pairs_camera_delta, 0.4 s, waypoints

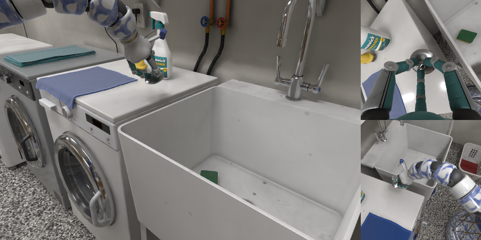R -93 -160 853, 33 50 80, -21 87 -45, 17, tips 0 -16 146, 14 8 147, -15 9 146. Camera 643, 0 -89 -45

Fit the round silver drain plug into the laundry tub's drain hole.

position x=+150 y=+29 z=-77 rotation rx=+9.9 ry=+14.0 rz=+4.2 grip=-15 thumb thumb_x=+0 thumb_y=+5 thumb_z=-2 index index_x=-8 index_y=-4 index_z=-4 middle middle_x=+9 middle_y=-5 middle_z=-4
